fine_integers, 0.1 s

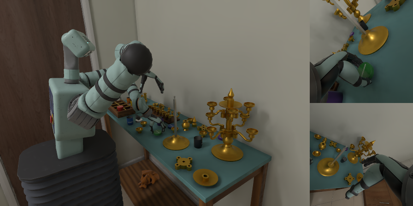R 360 -197 335, 0 0 -100, 82 -57 1, 81, tips 13 -10 103, 18 89 104, 3 90 105. L 466 -45 25, 1 0 -100, -80 59 0, 42, tips 13 -13 104, 18 -68 105, 4 -66 105. Base. Camera -51 -950 580, 46 82 -33, 86 -51 -6
36001,-19656,33473,27829,14462,29,8060,1265,-1035,10330,1783,8898,10428,341,8963,10528,46582,-4528,2541,-14128,28004,-36,4183,1263,-1260,10445,1758,-6758,10545,353,-6648,10515,0,0,0

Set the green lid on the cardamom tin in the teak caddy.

35951,-19674,33428,27818,14459,7,8060,1258,-1031,10331,1785,8896,10429,337,8960,10529,46223,-2058,5195,-15058,27425,-59,2666,1376,-3419,9954,1697,-5066,10248,409,-5770,10305,0,-2,-3
